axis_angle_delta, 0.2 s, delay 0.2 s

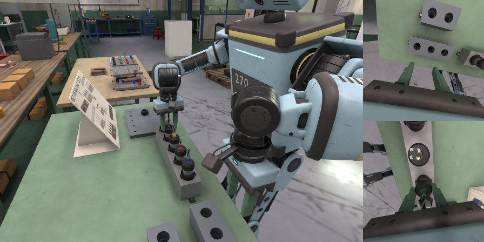R 397 -76 973, 0 0 -100, 99 10 0, 40. L 378 401 1058, 0 0 -100, -1 -100 0, 46. Base. Camera 592 655 1413, -28 -83 -48, -95 32 1

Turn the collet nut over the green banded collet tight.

right rotation: -0.05 -0.39 -0.92 0.1; gripper: 5.1
left position: 0.0 0.0 0.0; rotation: 0.72 -0.69 -0.06 0.1
base: 0.0 0.0 0.0
